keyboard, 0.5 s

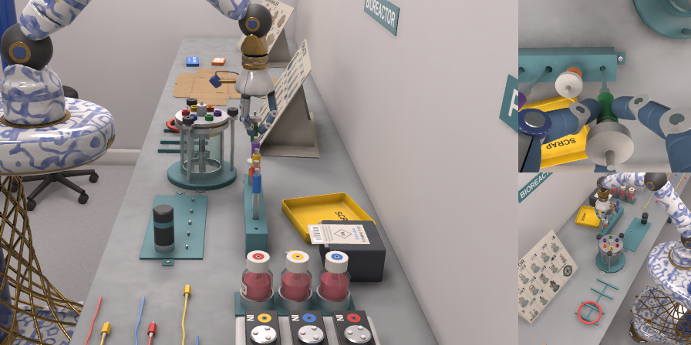R 3 479 1321, 2 100 2, 47 -3 88, 14, tips 0 -13 147, 14 8 146, -14 9 146. Base. Camera 668, 1 41 91, 100 -3 0

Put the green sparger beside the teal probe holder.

> z23 thumb 0 -15 1 index 11 7 1 middle -12 7 1
